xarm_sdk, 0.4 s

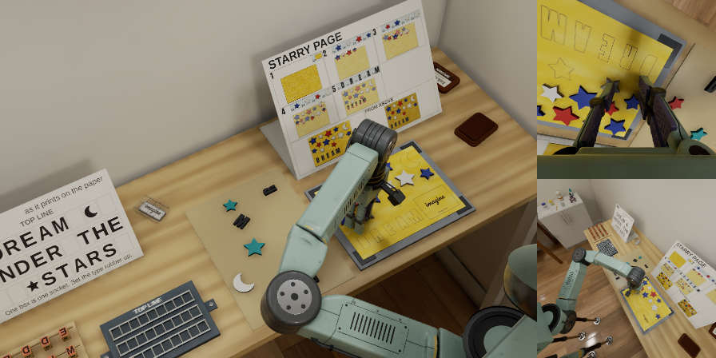R 643 -117 888, -1 7 -100, -17 98 7, 39. Base. Camera 112 531 2147, 48 -36 -80, -65 -76 -5
arm.set_servo_cartesian([642.6, -117.0, 887.8, 175.9, 0.0, -170.2])
arm.set_gripper_position(274)
base.move(0.0, 0.0, 0.0)

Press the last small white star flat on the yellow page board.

arm.set_servo_cartesian([644.7, -138.0, 898.2, 179.7, 0.1, -170.2])
arm.set_gripper_position(261)
base.move(0.1, 0.1, 0.0)
